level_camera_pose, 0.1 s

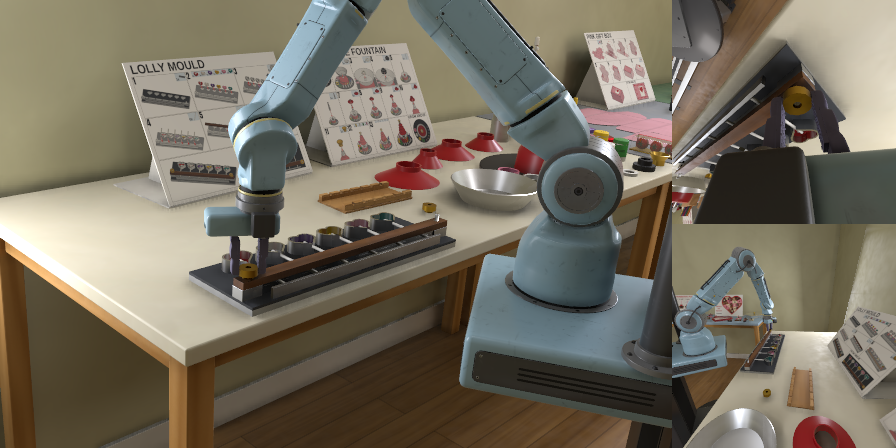R -84 459 1066, 0 100 0, -97 0 -25, 27. Base. Camera 1303, 2 34 94, 100 -7 0
R479615517500600500403500475027 B500500500

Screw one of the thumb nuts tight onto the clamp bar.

R479615515500600500402500522021
